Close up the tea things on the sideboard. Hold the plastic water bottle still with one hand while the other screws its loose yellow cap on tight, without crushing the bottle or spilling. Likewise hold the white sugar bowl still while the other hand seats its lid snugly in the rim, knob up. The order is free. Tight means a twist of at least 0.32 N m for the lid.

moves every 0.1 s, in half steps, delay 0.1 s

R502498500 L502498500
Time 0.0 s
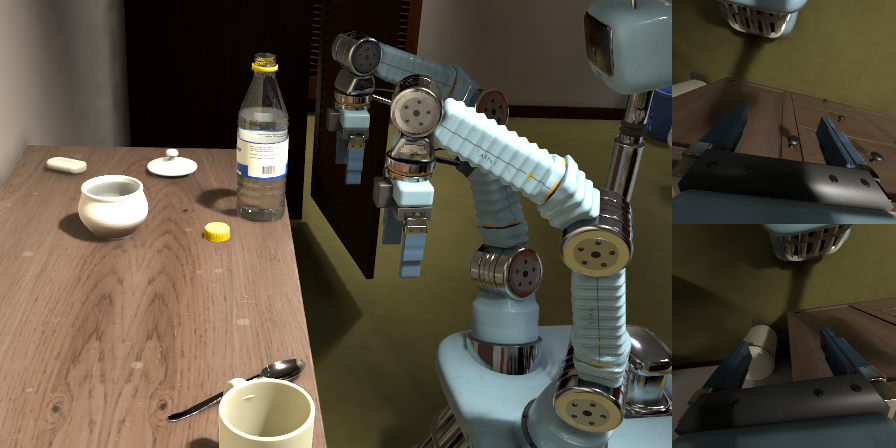C525 R518644611500600500518500402094e583618644 L537637511500600500518500402094e605618508

R502492500 L502492500
R502478500e498482500 L502478500e498482500
R502462500e498464500 L502462500e500464500
R502446500e498452498 L502446500e498452502
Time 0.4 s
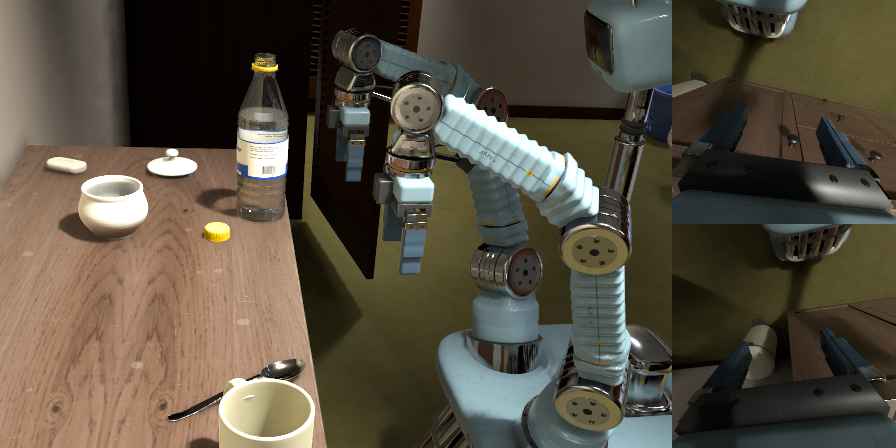C525 R518640611500600500518500402094e583615643 L537633511500600500518500402094e605615508

R502440500e494454495 L502440500e492454503
R500444500e494454495 L500444500e492456503
R500452500e498454500 L502452500e498456500
R502458500e502454502 L502458500e502454498
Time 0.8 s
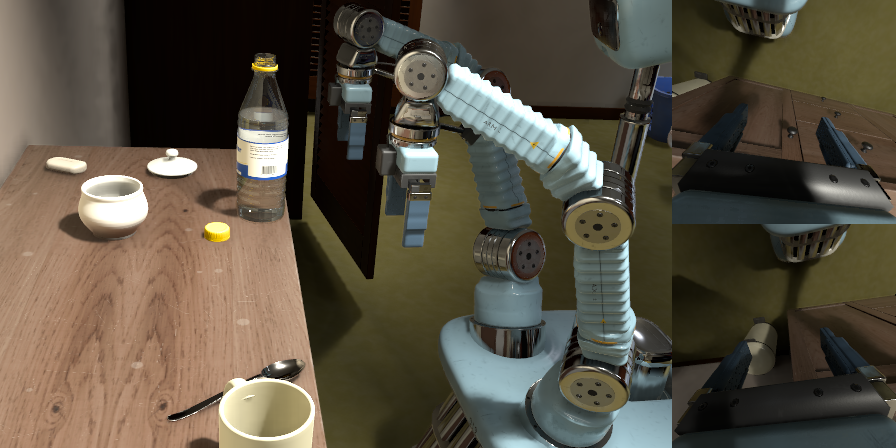C525 R518630611500600500518500402094e582608643 L536623511500600500518500402094e604608508

R502468500e506456505 L502468500e508456497
R502482500 L502482500
hold
hold
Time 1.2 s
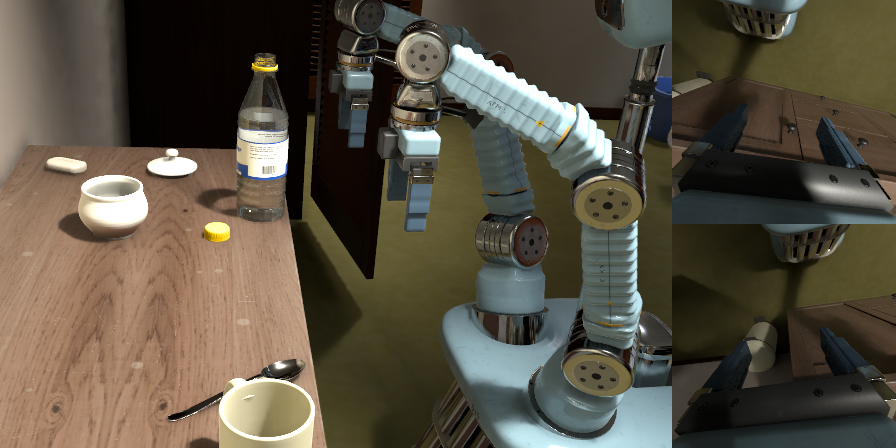C525 R518625611500600500518500402094e583600644 L537619511500600500518500402094e605600508

hold
hold
R496496498500490504500 L494496497501492506500
R489494493499478510500 L483494494503480512500
R475490487498460516500 L467492486506460521500
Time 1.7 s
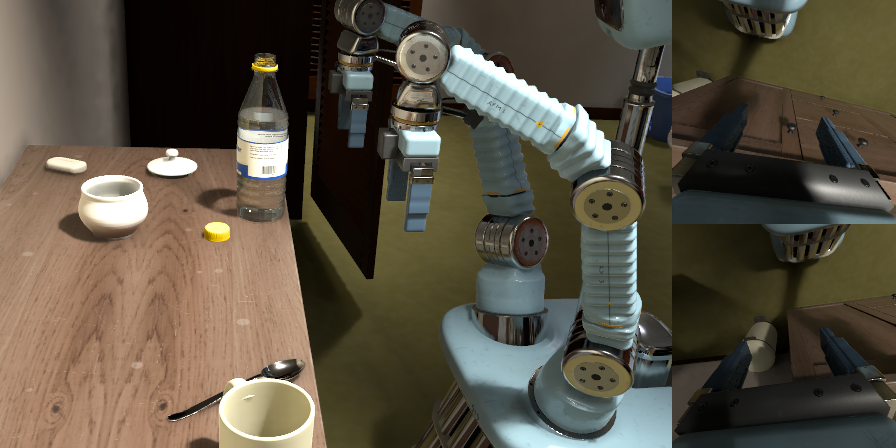C525 R517625611499600500522500403094e583600643 L536618511498600500522501402094e606600507

R464486482497442524500 L454492481511446527500
R454484477501428530500 L444490476518434534500
R453482474504422535460 L438488475524428537500
R451482474508420535460 L435486472530426540500
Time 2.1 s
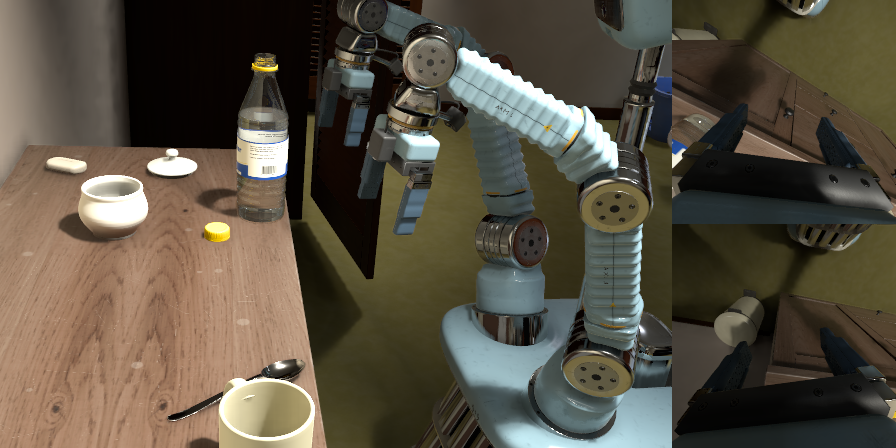C525 R510623607483598496559507420094e583600644 L526617507478597505555516418094e609600505

R449482474512420538460 L433484472536426538500
R451482474516422540500 L437484473540430537500
R451480474520424540500 L437482473546430537500
R450478476525426541500 L437482473550434536500
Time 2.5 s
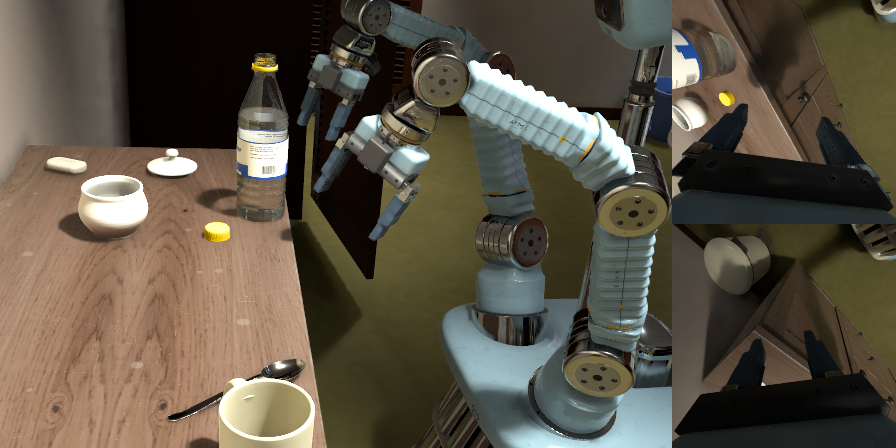C525 R499620602463592489588531463050e584600644 L512615502451587510578549461094e613600502

R451480474529428544500 L435482472554438534500
R449480474533428546500 L432482474560442535500
R450480476535432546500 L430482478563446533500
R449482474541436547500 L418486493567450532500
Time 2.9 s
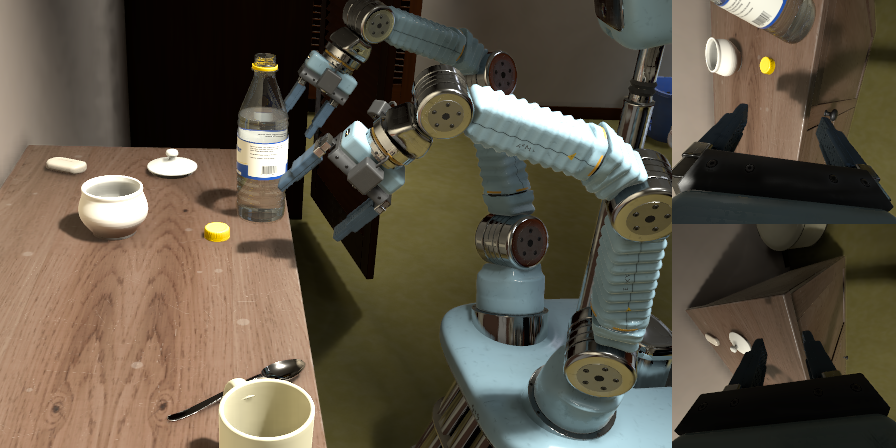C525 R489617596444581484580558516050e585600645 L499612496428568514569570517094e615600500

R445486472543438547500 L405494505571454530500
R439494467547442546500 L393498518575458529500
R436500464551444546500 L382500527577462527500
R432506460555446549500 L377502534580468525500
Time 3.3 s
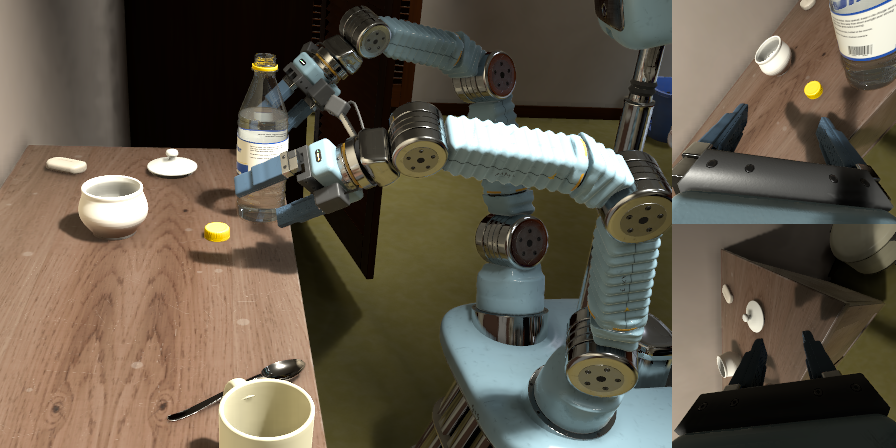C525 R477615590428567479543565563050e582601644 L480611498412545517543559568094e607602502

R430510460557450549500 L379502537582474525500
R430510458559454549500 L390502530576478525500
R430510458559458549500 L403502525570484522500
R436510462557462547500 L429500518551490516500
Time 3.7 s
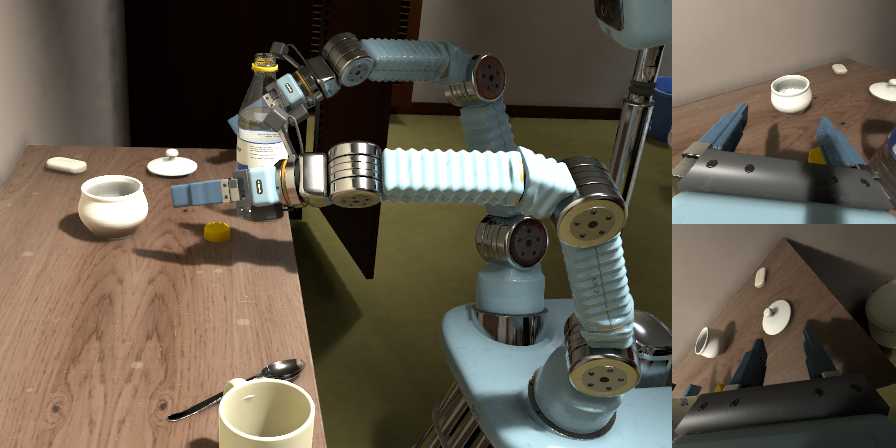C525 R465617583418552477503545589050e578602642 L459612503405523518524524594094e594606502

R443508467554470542500 L456498511533494510500
R459504475541478533500 L481494508515498506500
R474502483528486521500
R487500492513494512500 L500494502502500502500
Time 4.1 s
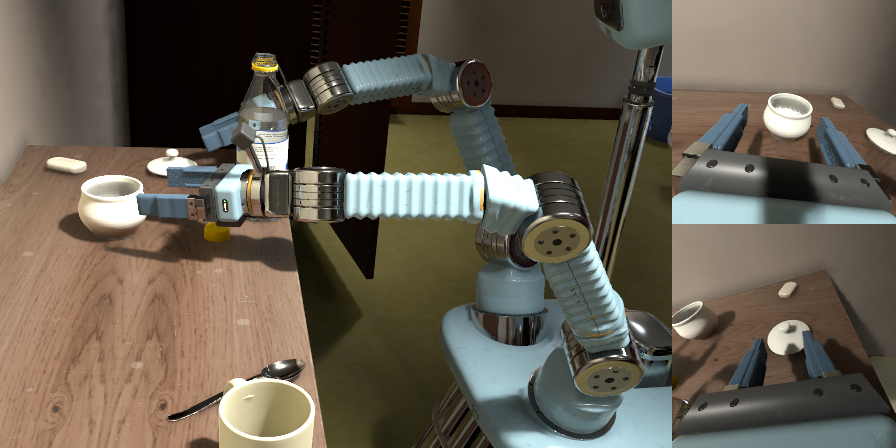C525 R452619576411536473473505596050e570604637 L448613506402511518518500598094e586611500

hold
hold
R502496502500500500500
hold
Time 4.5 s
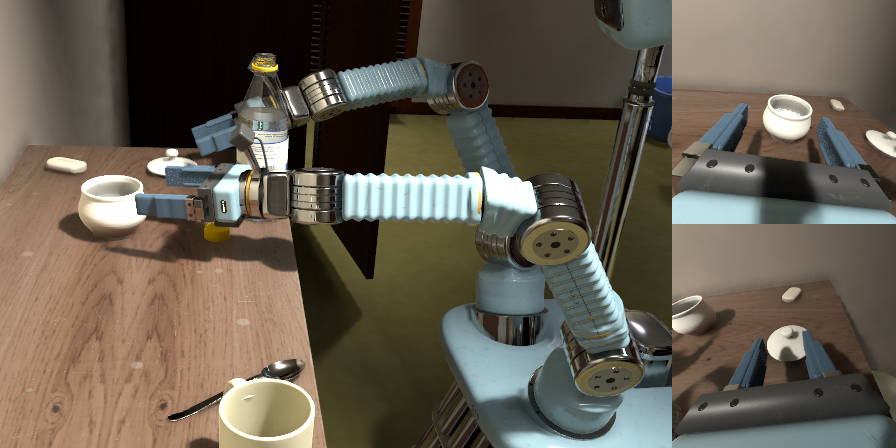C525 R451620575410534473472500596050e570604637 L448613506402511518518500598094e585611500

hold
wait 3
R504494500 L504494500
hold
hold
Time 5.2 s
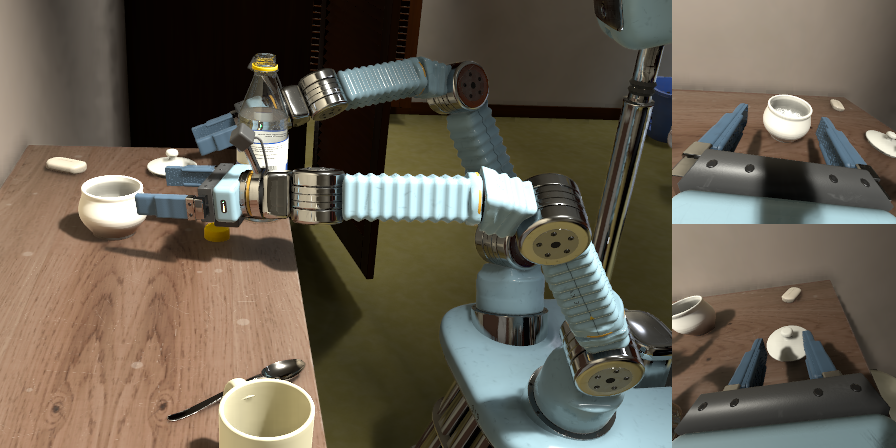C525 R452619575410534473472500596050e570604637 L448613506402511518518500598094e586611500

R502496502
hold
hold
R492500499 L495498507
R480504496 L484502516
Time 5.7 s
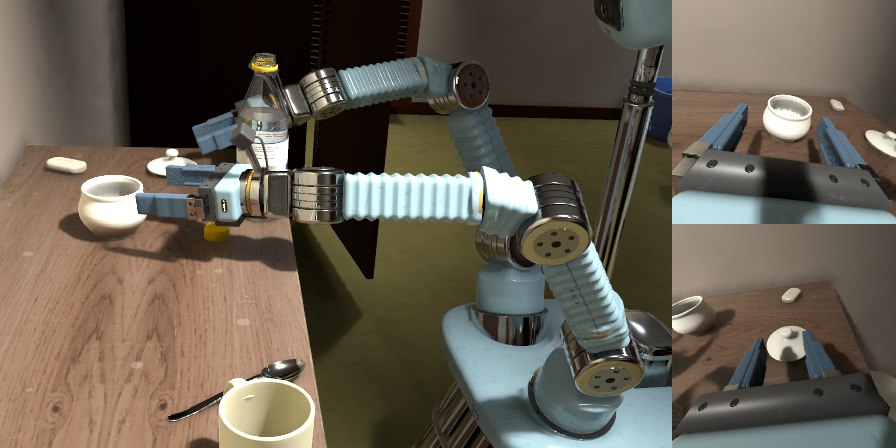C525 R451619575410534473472500596050e570605637 L448613506402511518518500598094e585611500

R462512494 L467506524
R453516491 L455508527
R451516490 L445506524
R459512489 L441504519
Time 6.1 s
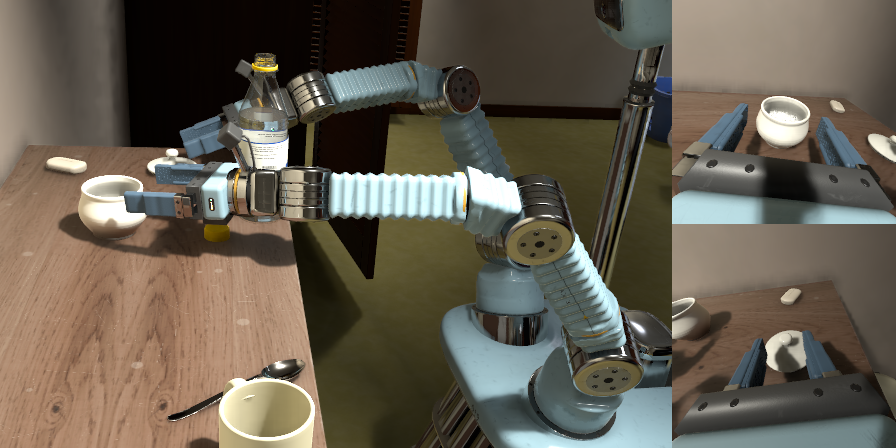C525 R445622574410535473472500596050e565607634 L442614510402511518518500598094e580613503

R477506493 L446502514
R488500497 L454500511
L471500507
L486498502
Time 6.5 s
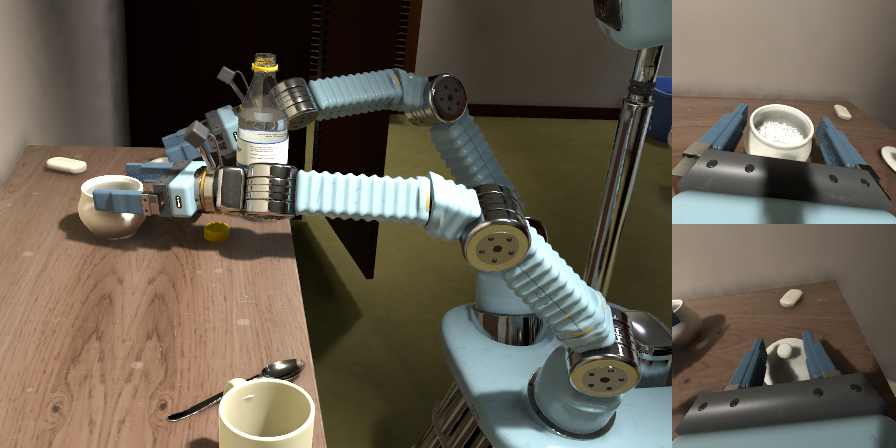C525 R438624572410534473472500596050e559610631 L430615513402511518518500598094e566622511

L496496502
hold
hold
R502498500500500500460 L504496500500500500460
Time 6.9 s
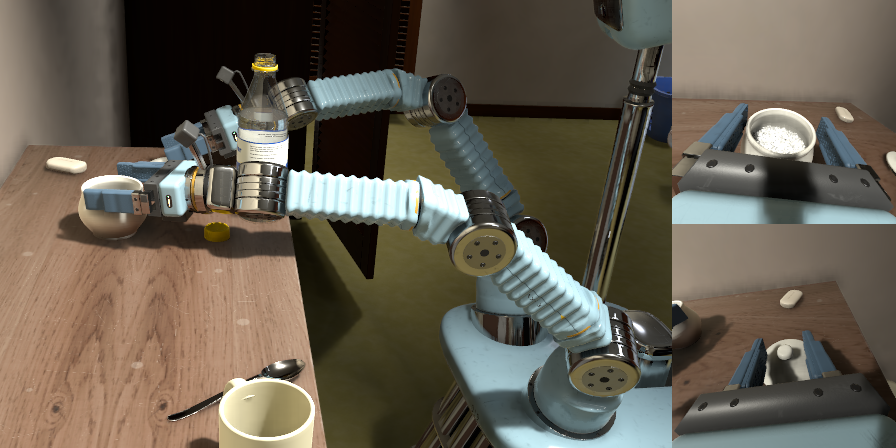C525 R438624572410534473472500596050e559610631 L428616514402511518518500598094e565623512

R502498500500500500460 L504496500500500500460
R502498500500500500460 L502496500500500500460
R502496500500500500468 L502498500500500500490
L502498500500500500490
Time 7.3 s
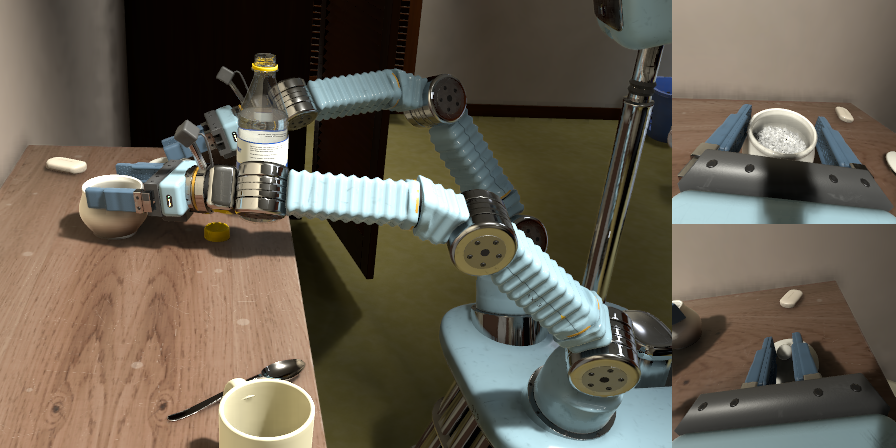C525 R438624572410534473472500596021e559610631 L429616514402511518518500598085e565623512

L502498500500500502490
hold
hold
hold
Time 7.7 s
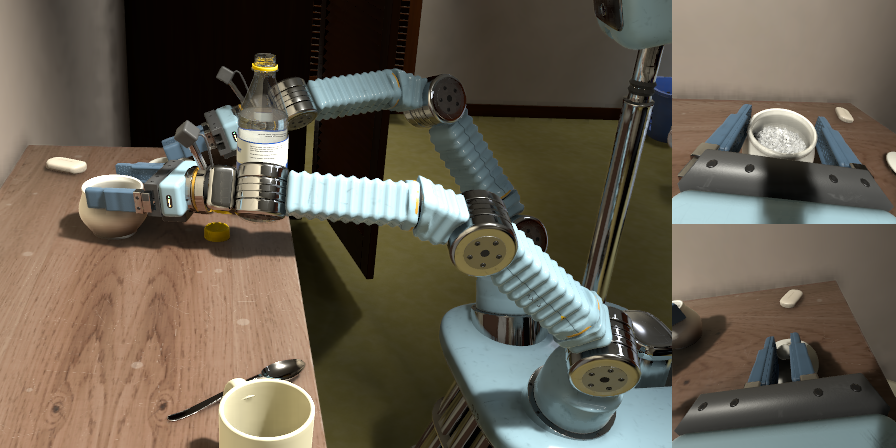C525 R438624572410535473472500596020e559610631 L429616514402510518518500598085e565623512

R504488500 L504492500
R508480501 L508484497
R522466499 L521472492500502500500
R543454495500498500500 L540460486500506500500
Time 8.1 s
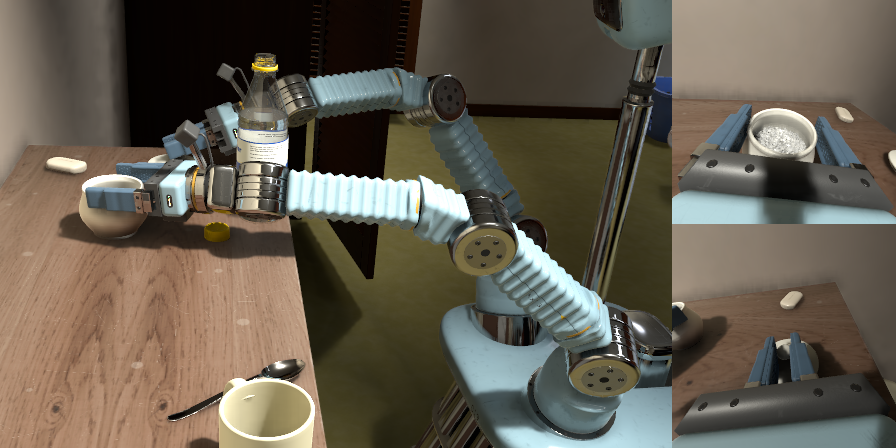C525 R439622573410535473472500596020e559610631 L429615513402511518518500598085e565623512

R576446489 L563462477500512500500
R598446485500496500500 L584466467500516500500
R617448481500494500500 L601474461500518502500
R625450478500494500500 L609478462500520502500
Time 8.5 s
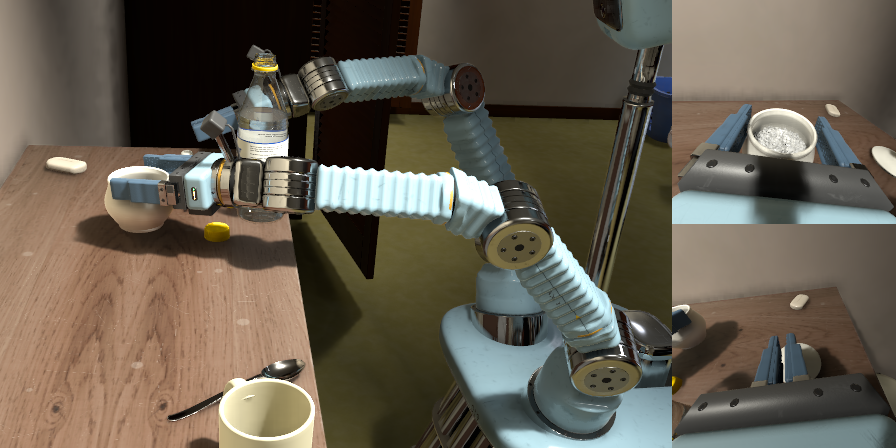C525 R457611570411534471469500595000e572603636 L445608507404511527528499596085e580614502

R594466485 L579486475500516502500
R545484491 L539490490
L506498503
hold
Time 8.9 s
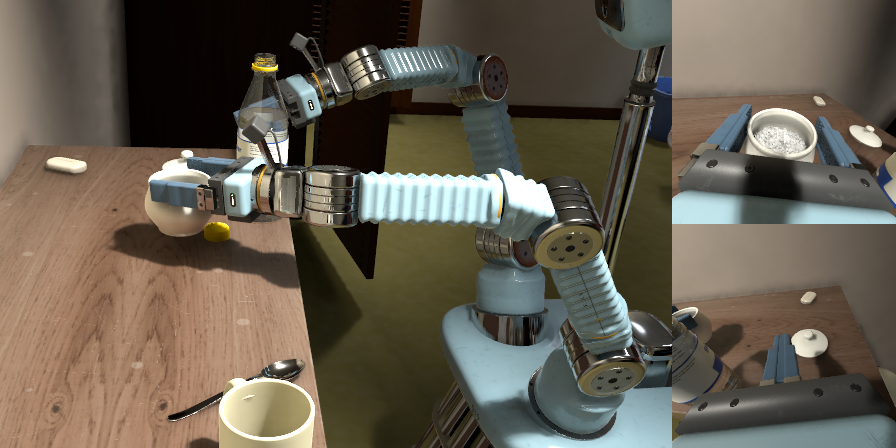C525 R469607567411534470468500595000e579601639 L454607504407510534534500594085e588611497

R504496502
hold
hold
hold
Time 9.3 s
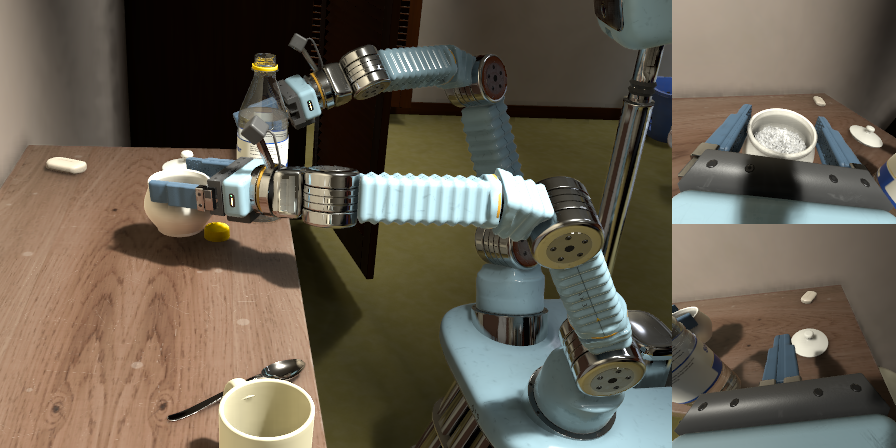C525 R469607567411534470468500595000e579601639 L455607504407510534534500594085e588611497

hold
R500500504500500500540 L512496501500502500500
R495502506500502500540 L524496499500504500500
R489508509500502500540 L545498495500508502500
R483514510500502500534 L561500493500512500500
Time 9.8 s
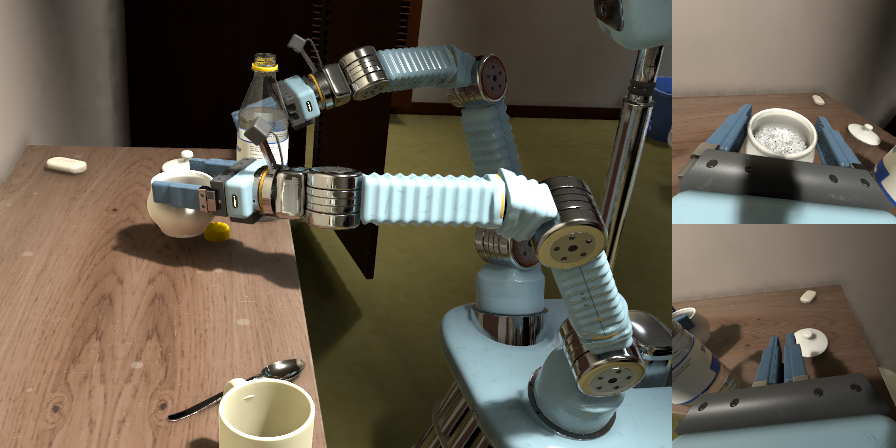C525 R468608568411534470469500595023e579601639 L457608503407510536536500593085e592609496

R476520513500504500500 L577500493500516500500
R474522517 L585502492500518500500
R474522517500506502500 L583506493500518502500
R474522517 L577508493498516500500
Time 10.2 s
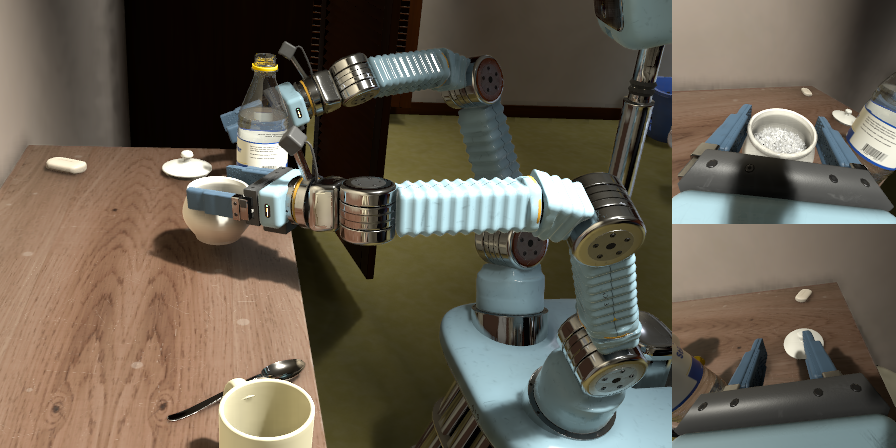C525 R463612571410535472471500596050e576602638 L472609501411510545545499589085e604606493

R476522513500504500500 L561514495498512500500
R476522517500504500500 L545520497500508500500
R478518514500504500500 L526522501
R483514512500504500500 L514518500500502500500
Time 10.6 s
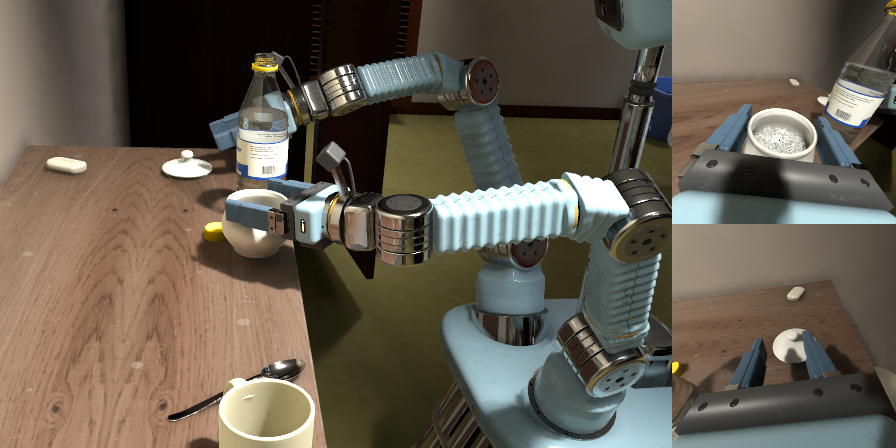C525 R458617573409534475474500596050e574603637 L483613500415510551552500586085e611604493

R491506509 L506510501
L502506502
hold
hold
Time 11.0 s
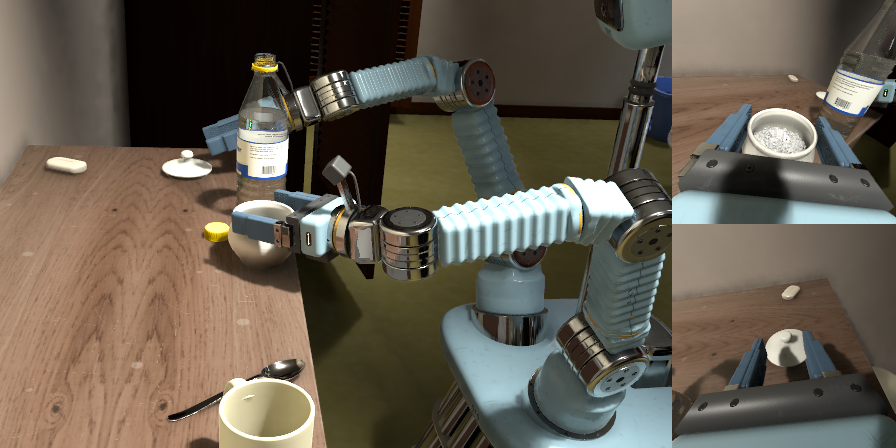C525 R456619574409534477475500597050e573603637 L484616500415510552552500585085e611604493

hold
L502498502500500500510
hold
hold
hold
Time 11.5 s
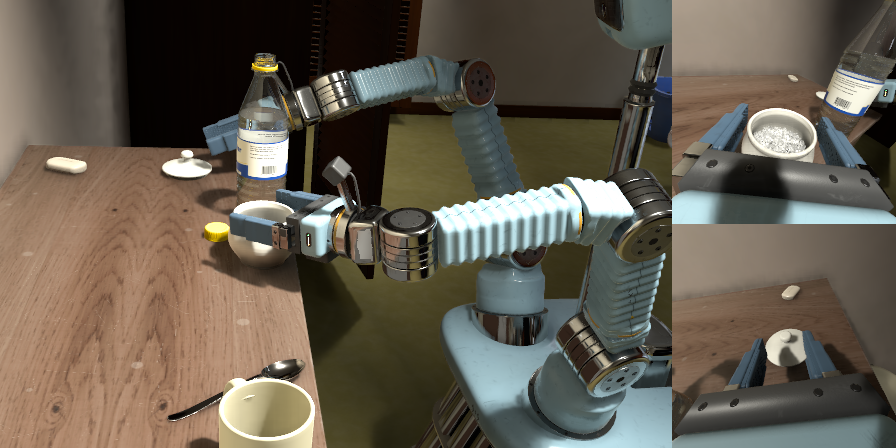C525 R456619575409534477475500597050e573603637 L484616500415510552552500585094e611604493

R500498500 L502498500
R492502499 L509498495498500500500
R482508496 L517498490498500498500
R466514494 L528500485496500496500
R457518489 L534504482497500494500
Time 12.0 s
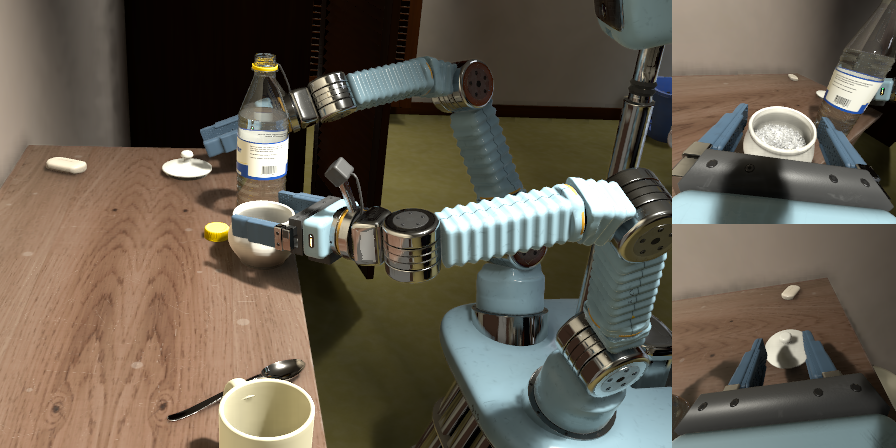C525 R454620574409535477475500597050e572604636 L486616499415511552552500585094e612604493

R457518489 L532514484495500493500
R467512490 L521524488495500491500
R480504496 L510528497495502491500
R490500499 L504528500495502491500
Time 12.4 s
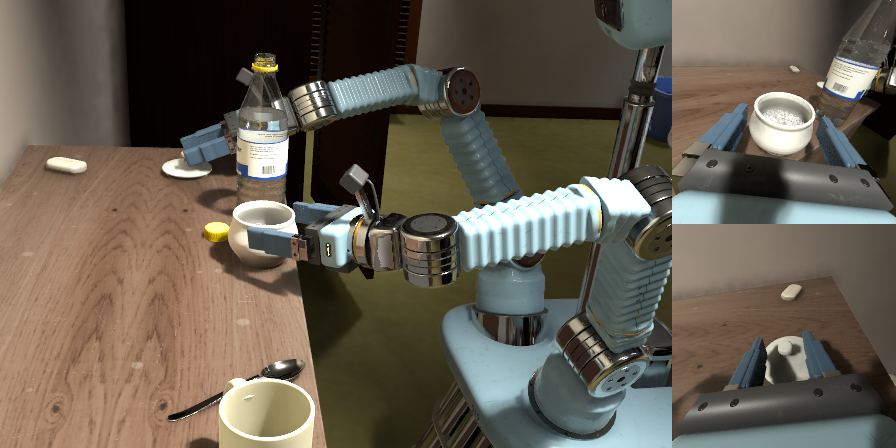C525 R446624572409535477475500597050e565607632 L491619496416517551552500585094e616603493

L500522502495500493500
R500496502 L500514504496500496500
L500506504
hold
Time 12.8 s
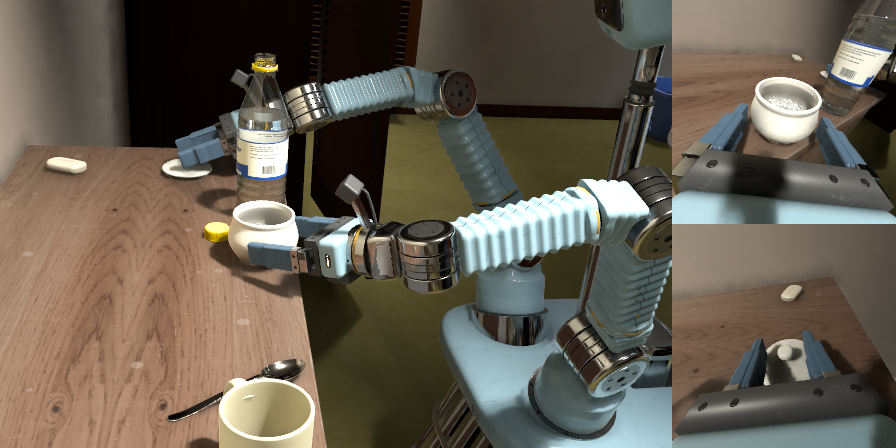C525 R445624572409534477475500597050e564607632 L491624496417522551552500585094e615603493

hold
R502496502500500500460 L502496500500500500492
R502496502500500500460
R502496502500500500460 L502496502
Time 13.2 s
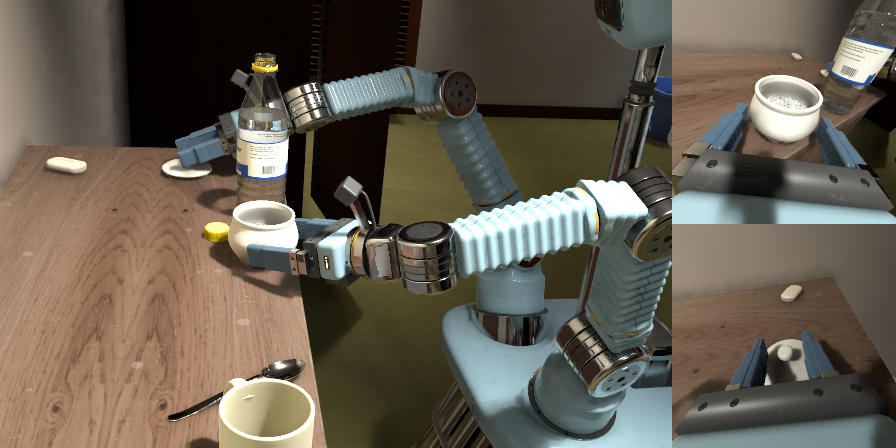C525 R444624572409534477475500597040e563608632 L491625496417522551553500585092e615603493

hold
hold
hold
hold
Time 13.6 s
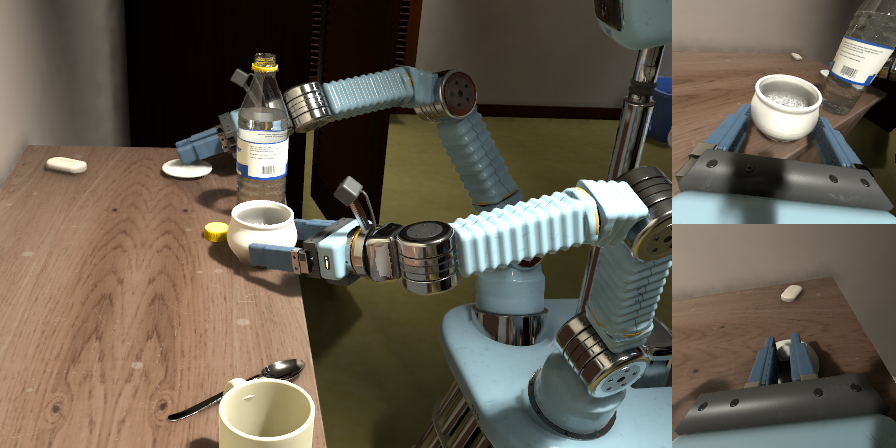C525 R444624572409535477475500597020e563608632 L491625496417522551552500585087e615603493

hold
hold
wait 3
R504490500 L502496502500500500495
R506482501
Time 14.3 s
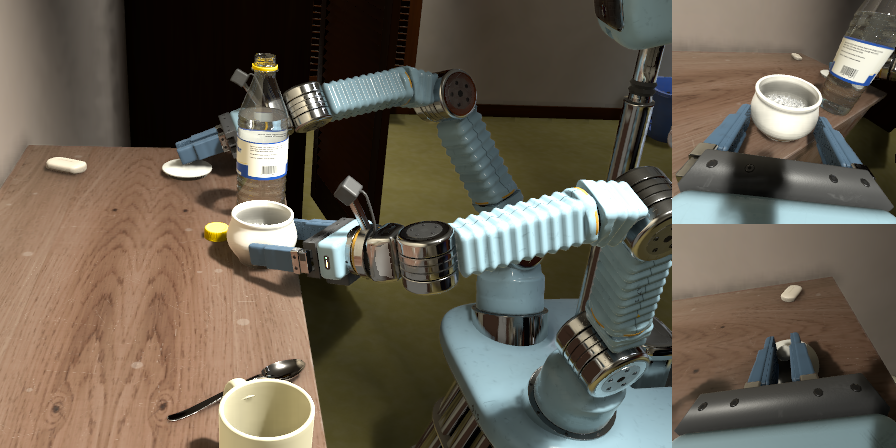C525 R445624572409535477475500597020e564608632 L491625496417522551552500585087e615603493

R516470500
R528462499
R555454494498498502500
R578456491500496500500
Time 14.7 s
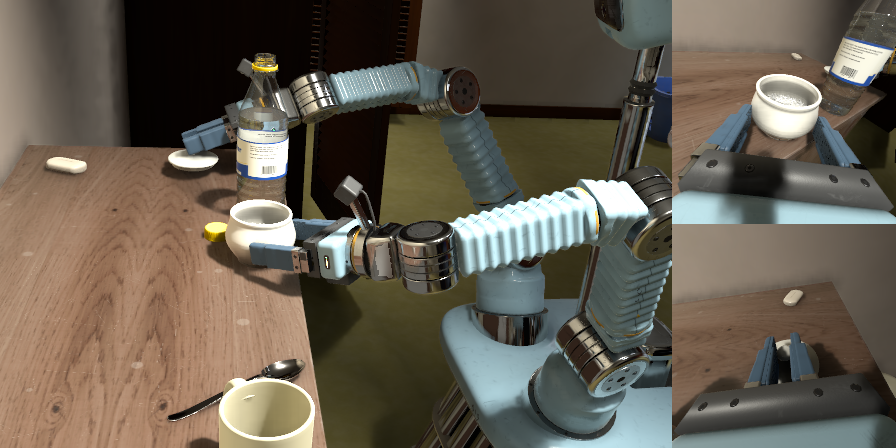C525 R448619571409534477475500597020e565607632 L491625496417522551552499585085e615603493

R598456487500494500500
R608458486500494500500
R615460483500494500500
R615462481500494498500
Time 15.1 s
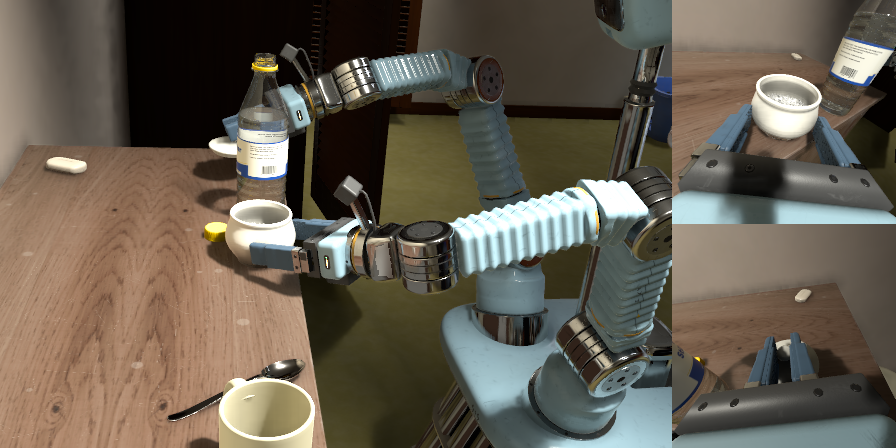C525 R471610568410533472471500596020e581600640 L491624496417522551552500585084e615603493

R612464471500492498500
R611464458500490500500
R607470444500486500500
R602474431500484498500
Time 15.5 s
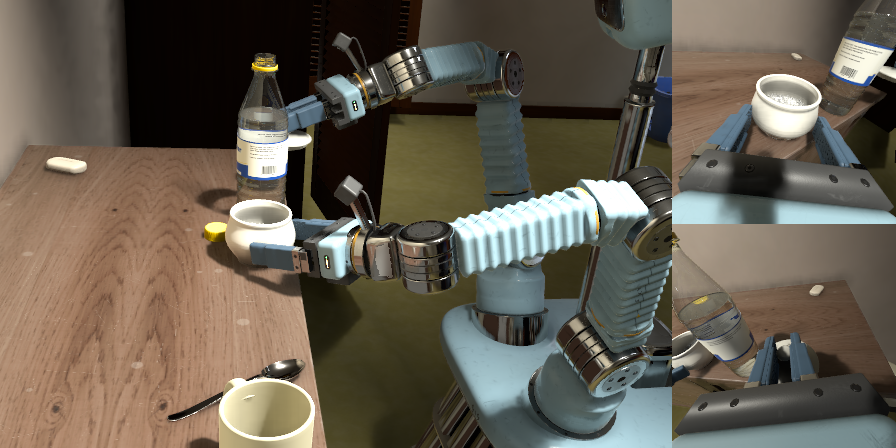C525 R493603560412534466464500593020e590599644 L491624496417522551552500585084e615603493

R588478419500484498500
R571482405500484500500 L502498502498500500496
R550488393500484500500 L502498502498500500509
R533492385500484500500
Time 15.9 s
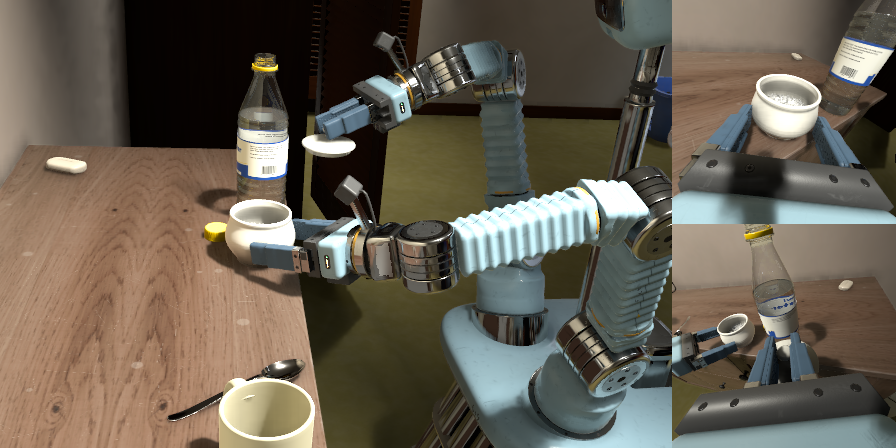C525 R507600542417535457454500589020e588598638 L491624496417523551552500585084e615603493

R511496387500484500500
R492498390498484502500
R471498398498486502500 L500496502500500500500
R459498405498488502500
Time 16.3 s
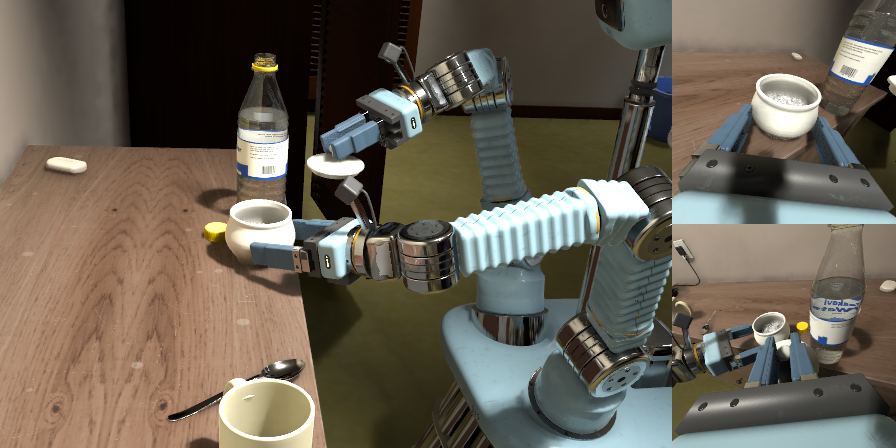C525 R507600522421535450447500584020e581599626 L491625496417523551552500585084e615603493

R447500417498490502500
R446500429498492502500 L502496502500500500490
R444500443
R445500455500496502500
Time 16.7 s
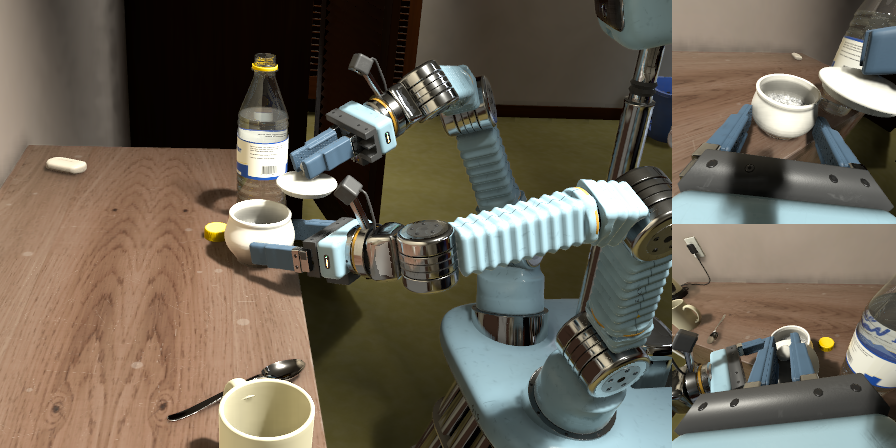C525 R496601504424535445441500581020e570607606 L491624496417523551552500585083e615603493

R448502466500498502500
R453502474
R472500485
hold
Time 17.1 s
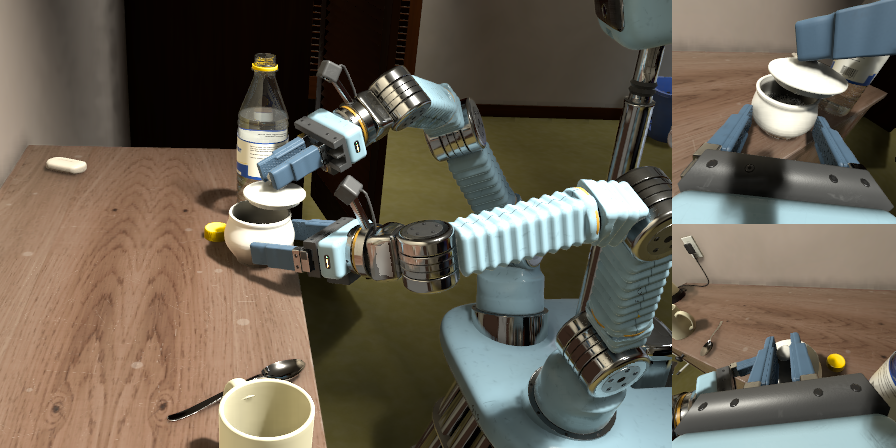C525 R487602498425535444440500580020e565613597 L491624496417523551552500585082e615603493

hold
R502496502 L502496502500500500512
hold
hold
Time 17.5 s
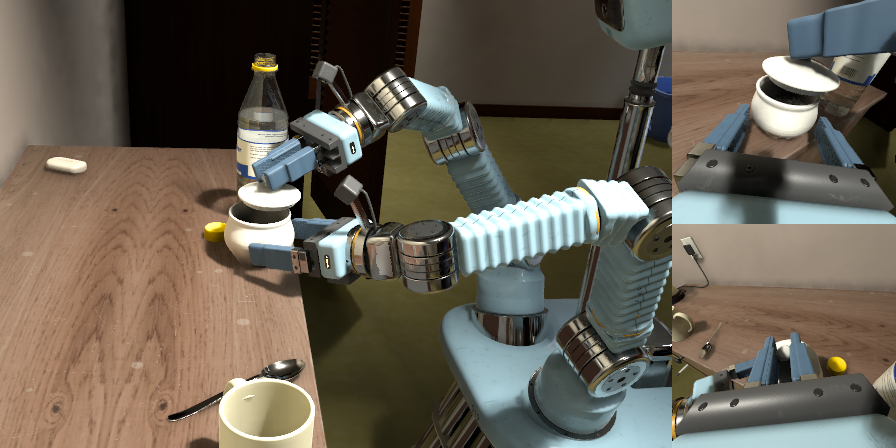C525 R486602497425534444440500580020e564614595 L491624496417523551552500585094e615603493

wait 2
L500492502500504502500
R500496504 L498486504502510504500
R496498502500498500500 L494478503503520506500
R494498501 L492470503507528509500
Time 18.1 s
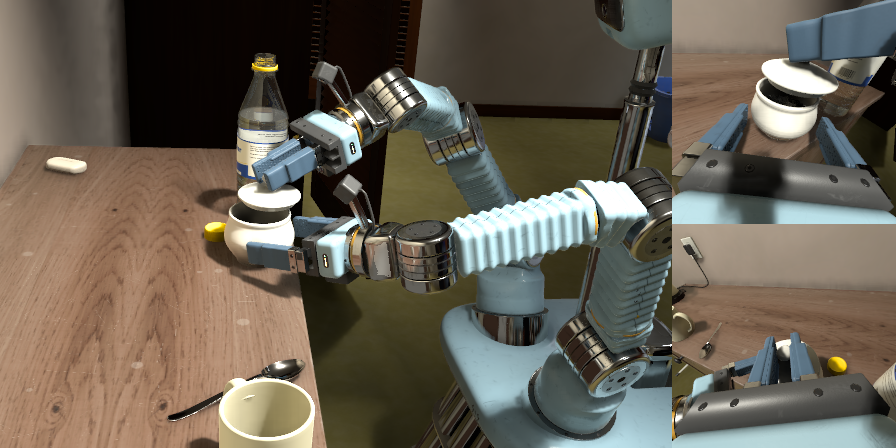C525 R486602497424534444440500580020e564615595 L491623496419521555556500583094e612604492

R494498501500496500500 L490470503509532509500
R494498501 L489472507509534509500
R494498501498496500500 L489478511507530509500
R494498501 L488486513505522507500
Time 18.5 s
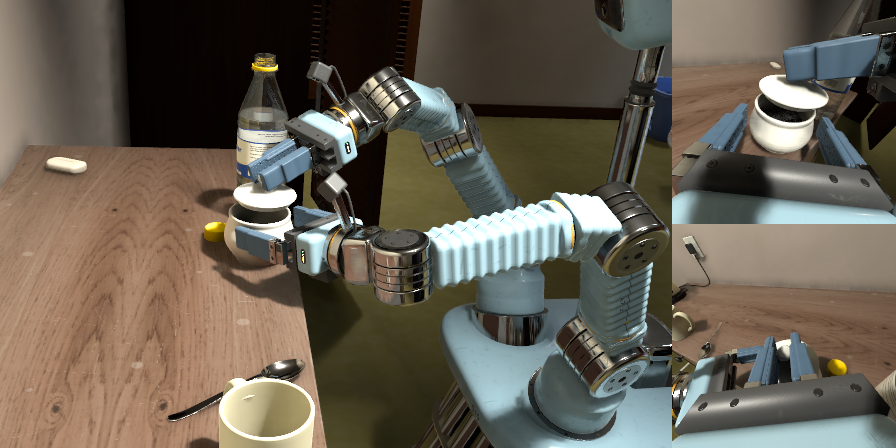C525 R484603497426534442439500579020e563615595 L488618497432513572573500568094e600610487

L490492513504512504500
R500496502 L495496511
L497496508500502500500
hold
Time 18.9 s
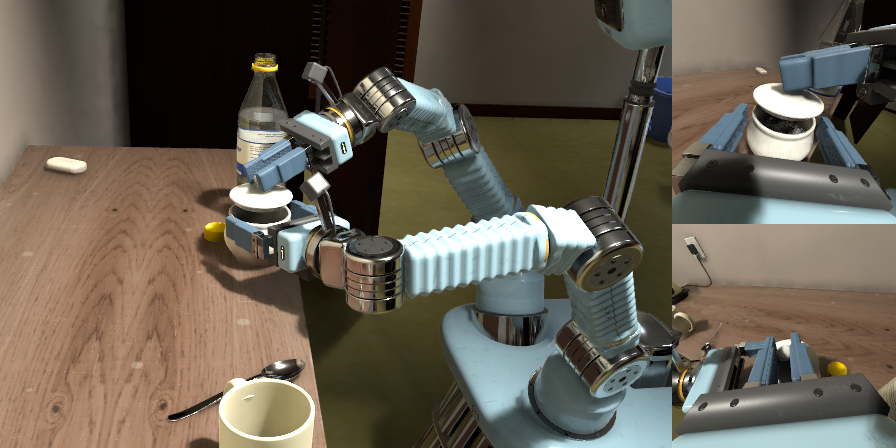C525 R483603497426534442438500578020e562616595 L487617498438510578578500562094e596612486

hold
L502498502500500500490
hold
hold
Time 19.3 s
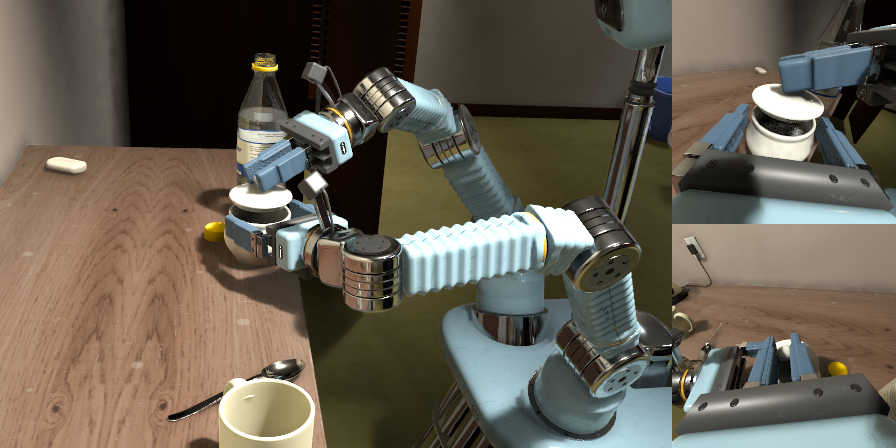C525 R483603497426534442438500578020e562616595 L486617499438510578578500562088e596612486

hold
L502498502500500500496
hold
R502498504
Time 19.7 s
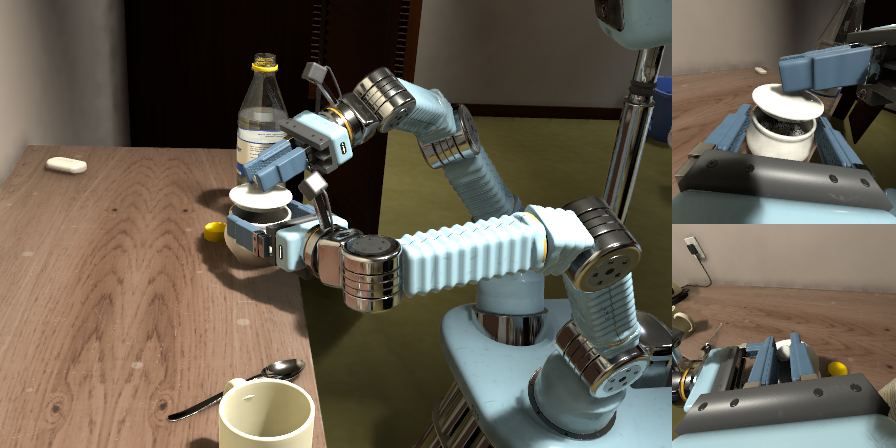C525 R483603497426534442438500578020e562616595 L486617499438510578578500562088e596612486

hold
hold
hold
R502498502
R502502502
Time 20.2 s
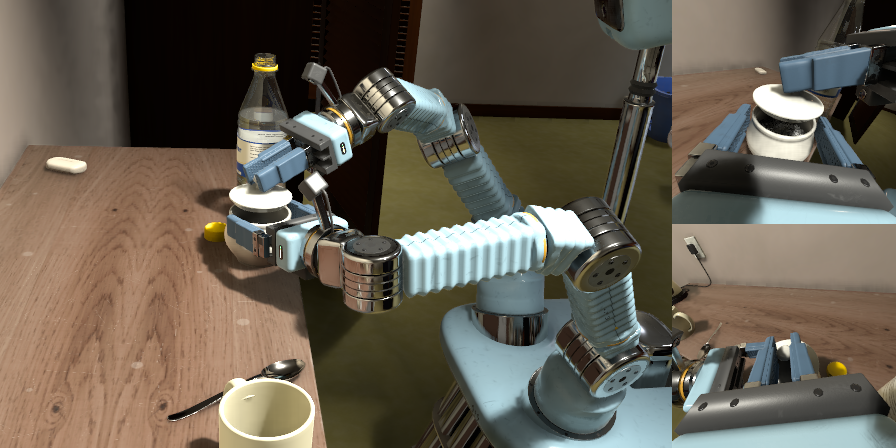C525 R483603497426534442438500578020e562616595 L486617499438510578578500562088e596613486

R502506502
R502512502
R502514502
R502516502
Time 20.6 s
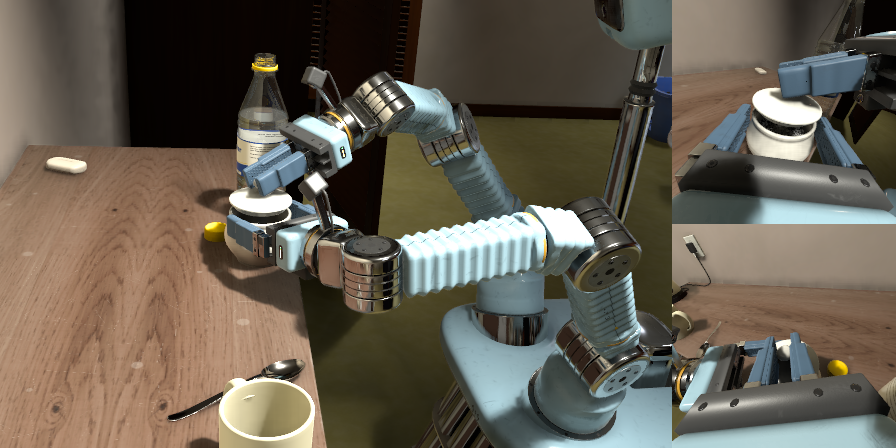C525 R483605497426534442438500578020e562615596 L486617499438510578578500562088e596613486

R502514502
R502514502
R500512502
R500510500
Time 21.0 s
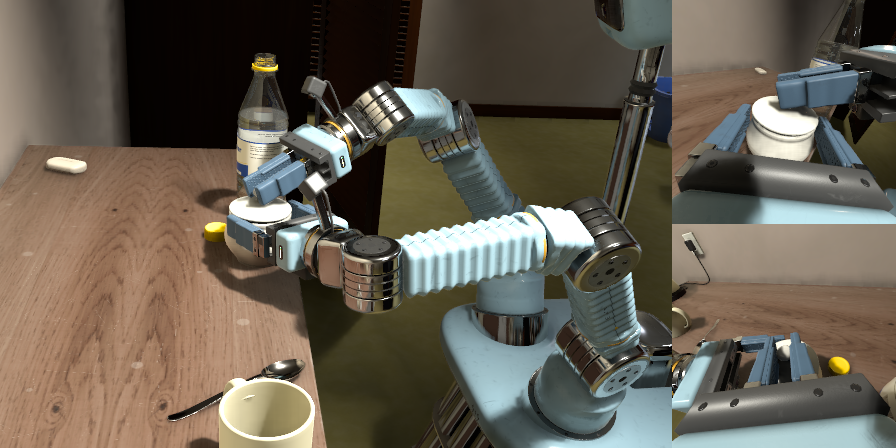C525 R483608497426534441438500578020e562614599 L486617499438510578578500562088e596613486

hold
hold
hold
R500510500
R500512500
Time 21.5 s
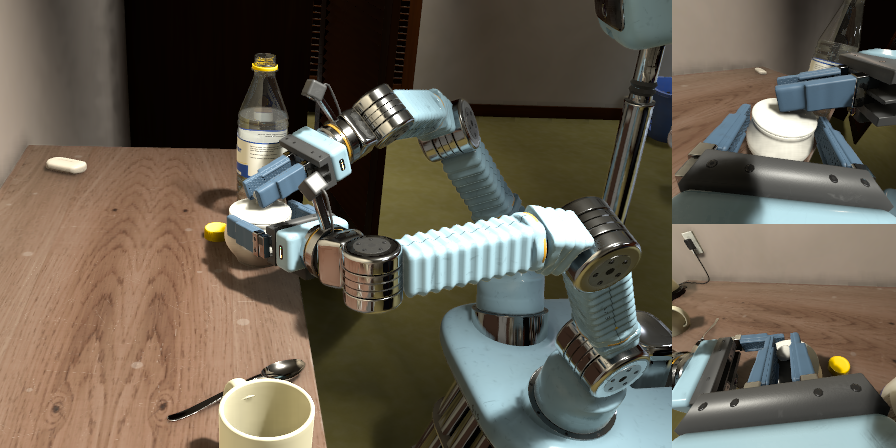C525 R483609497426534441438500578020e562614599 L486617499438510578578500562088e596613486

R500516500
R500520500
hold
R498520500
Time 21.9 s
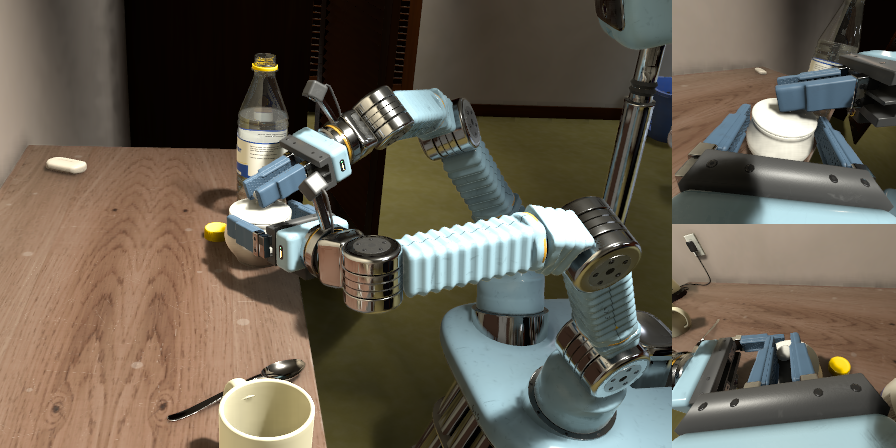C525 R483609497426532441438500578020e562614600 L486617499438510578578500562088e596613486

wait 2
R500512500
R500504502
R502500502
R502498502502500498516 L500498502498500500510
